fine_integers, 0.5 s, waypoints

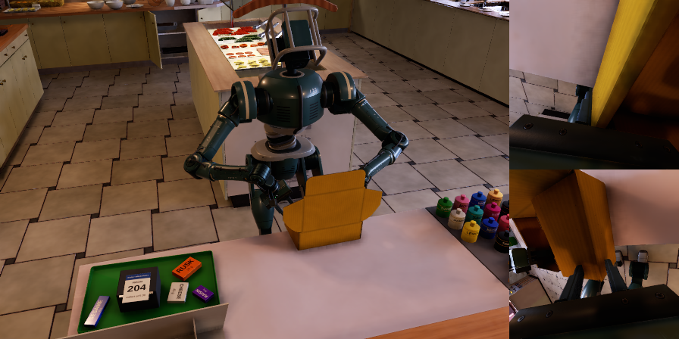R 397 -123 850, 0 53 -85, 1 -85 -53, 39. L 399 116 780, -27 0 -96, 1 -100 0, 9. Base. Camera 1646 -544 1790, -84 20 -50, 24 97 -2
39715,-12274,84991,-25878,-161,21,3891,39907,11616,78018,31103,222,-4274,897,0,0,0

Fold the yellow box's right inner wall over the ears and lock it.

39722,-11997,84137,-28506,-151,104,3521,39579,11484,77607,31049,-15,-4755,0,-20,-33,-1
